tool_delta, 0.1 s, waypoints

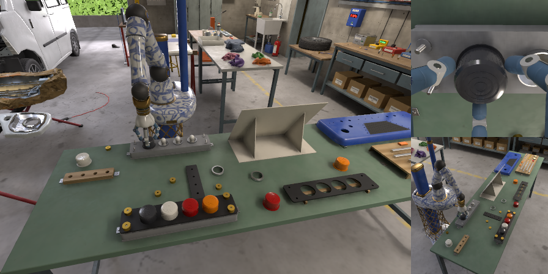R -274 625 880, -1 100 -1, 95 0 -31, 60, tips 0 -37 146, 34 19 146, -33 19 147. Base. Camera 700, 1 57 82, 100 -1 0

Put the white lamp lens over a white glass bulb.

R500500500501501500506t500496500i502502500m498501500 B500500500
